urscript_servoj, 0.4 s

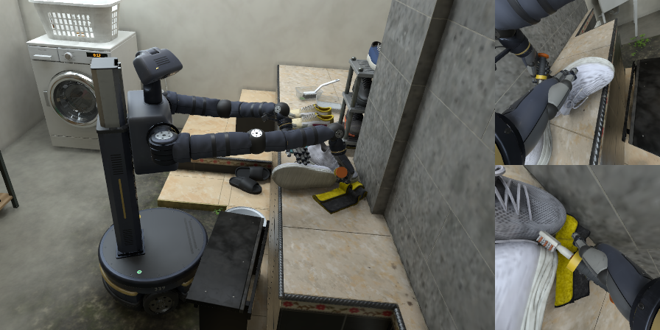R joints 93 12 -72 11 57 -81 16, 730 -339 732, -36 -7 -93, 88 -37 -31, 0, tips 65 97 77, 21 44 88, 5 39 83, -11 37 78, -29 43 69. L joints 79 1 -63 58 90 -67 -23, 591 -146 746, -10 -17 -98, -26 95 -14, 30, tips 55 -104 75, 27 -143 97, 4 -154 102, -18 -145 98, -40 -123 85. Torso joints 400. Base. Camera -11 -1408 1564, 27 81 -53, 96 -28 6
servoj([1.6179, 0.2049, -1.2596, 0.1851, 0.9874, -1.4199, 0.2792]) # right
rq_move(255) # right
set_thumb([0.065, 0.097, 0.077]) # right
set_index([0.021, 0.044, 0.088]) # right
set_middle([0.005, 0.039, 0.083]) # right
set_ring([-0.011, 0.037, 0.078]) # right
set_little([-0.029, 0.043, 0.069]) # right
servoj([1.3753, 0.0142, -1.1060, 1.0111, 1.5787, -1.1691, -0.4018]) # left
rq_move(176) # left
set_thumb([0.055, -0.104, 0.075]) # left
set_index([0.027, -0.143, 0.097]) # left
set_middle([0.004, -0.154, 0.102]) # left
set_ring([-0.018, -0.145, 0.098]) # left
set_little([-0.040, -0.123, 0.085]) # left
set_torso([0.400])
set_base([0.000, 0.000, 0.0000])

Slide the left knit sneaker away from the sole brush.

servoj([1.6371, 0.3847, -1.2900, 0.5510, 1.0017, -1.5114, 0.4399]) # right
set_thumb([0.064, 0.095, 0.080]) # right
set_index([0.021, 0.042, 0.083]) # right
set_middle([0.005, 0.039, 0.078]) # right
set_ring([-0.011, 0.038, 0.074]) # right
set_little([-0.029, 0.043, 0.067]) # right
servoj([1.4085, -0.0058, -1.1519, 0.9707, 1.5964, -1.1909, -0.3873]) # left
rq_move(218) # left
set_thumb([0.056, -0.104, 0.075]) # left
set_index([0.026, -0.141, 0.100]) # left
set_middle([0.000, -0.144, 0.111]) # left
set_base([0.000, 0.000, -0.0002])
